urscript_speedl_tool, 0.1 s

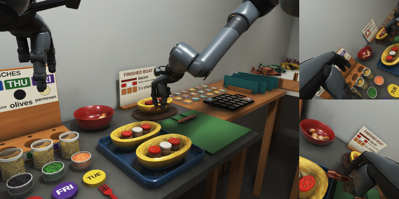R 40 277 787, -1 100 3, -45 -3 89, 6, tips 16 29 123, 25 60 125, 6 44 66, -13 41 59. L -214 93 446, -6 98 16, 29 17 -94, 75, tips 17 -1 124, 28 -93 125, 6 -92 125, -13 -40 66. Base. Camera 392, 0 31 95, 100 -1 0

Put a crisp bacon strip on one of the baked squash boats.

speedl(in_tool([0.195, -0.090, -0.001, 0.00, 0.00, 0.00]), a=5) # right
rq_move(255) # right
set_thumb([0.000, 0.000, 0.000]) # right
set_index([0.000, 0.000, 0.000]) # right
set_middle([0.000, 0.000, 0.000]) # right
set_ring([0.000, 0.000, 0.000]) # right
speedl(in_tool([0.000, 0.000, 0.000, 0.00, 0.00, 0.00]), a=5) # left
rq_move(56) # left
set_thumb([0.000, 0.000, 0.000]) # left
set_index([0.000, 0.000, 0.000]) # left
set_middle([0.000, 0.000, 0.000]) # left
set_ring([0.000, 0.000, 0.000]) # left
set_base([0.000, 0.000, 0.00])
